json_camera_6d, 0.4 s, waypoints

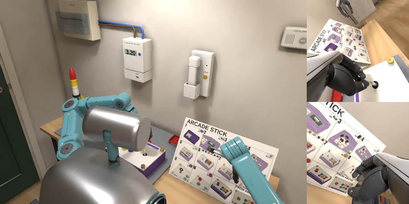R 325 284 829, 1 89 47, 80 -29 53, 25, tips 15 27 124, 24 67 126, 6 67 125. L -53 192 1100, 0 88 47, -95 -15 28, 5, tips 16 -36 124, 24 -55 125, 6 -56 125. Base. Camera 842, -1 -89 -46
{"right": {"position": [0.325, 0.284, 0.829], "rotation": [-0.606, -0.362, 0.708, 0.795, -0.292, 0.531], "gripper": 0.025, "thumb": [0.015, 0.027, 0.124], "index": [0.024, 0.067, 0.126], "middle": [0.006, 0.067, 0.125]}, "left": {"position": [-0.053, 0.192, 1.100], "rotation": [-0.316, 0.442, -0.840, -0.949, -0.148, 0.279], "gripper": 0.005, "thumb": [0.016, -0.036, 0.124], "index": [0.024, -0.055, 0.125], "middle": [0.006, -0.056, 0.125]}, "base": [0.000, 0.000, 0.000]}

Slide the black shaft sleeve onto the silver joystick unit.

{"right": {"position": [0.325, 0.285, 0.829], "rotation": [-0.606, -0.363, 0.708, 0.795, -0.292, 0.531], "gripper": 0.025, "thumb": [0.015, 0.027, 0.124], "index": [0.024, 0.067, 0.126], "middle": [0.006, 0.067, 0.126]}, "left": {"position": [-0.044, 0.205, 1.100], "rotation": [-0.326, 0.441, -0.836, -0.945, -0.148, 0.291], "gripper": 0.000, "thumb": [0.016, -0.044, 0.122], "index": [0.023, -0.051, 0.124], "middle": [0.006, -0.053, 0.124]}, "base": [0.000, 0.000, 0.000]}
